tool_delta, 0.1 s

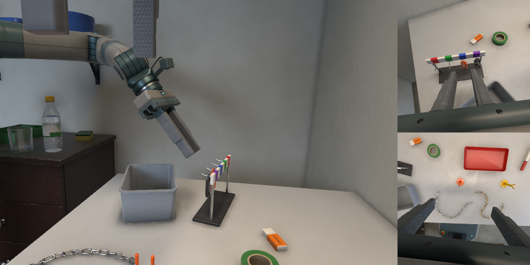R -78 -38 228, 0 100 0, -22 0 -98, 128. L -13 160 588, 61 76 -22, -34 0 -94, 32. Camera 1108, 1 19 98, 100 -4 0

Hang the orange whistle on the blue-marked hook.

R500500500500500500500 L510501457500500500500
